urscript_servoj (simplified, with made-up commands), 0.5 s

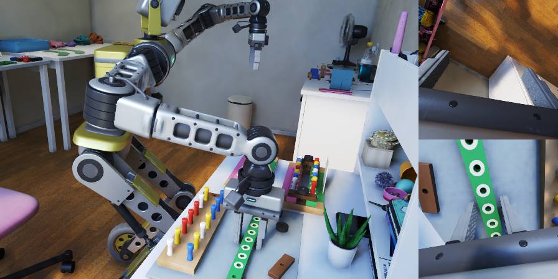R joints 112 97 -123 92 -93 79 -73, 317 -559 20, 0 0 -100, -93 36 0, 35. L joints 129 45 -108 100 118 -97 52, 416 209 272, 0 0 -100, 0 100 0, 110. Torso joints 228. Base. Camera 199 -1128 448, 4 94 -35, 100 -2 5
right: servoj([1.9509, 1.6903, -2.1406, 1.6044, -1.6219, 1.3812, -1.2710])
right: rq_move(173)
left: servoj([2.2577, 0.7940, -1.8770, 1.7399, 2.0663, -1.6914, 0.9023])
left: rq_move(0)
set_torso([0.228])
set_base([0.000, 0.000, 0.0000])

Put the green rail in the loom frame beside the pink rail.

right: servoj([1.9660, 1.7014, -2.0858, 1.6306, -1.6281, 1.4518, -1.2572])
right: rq_move(254)
left: servoj([2.2578, 0.7951, -1.8771, 1.7405, 2.0661, -1.6913, 0.9020])
set_base([0.000, 0.000, 0.0002])
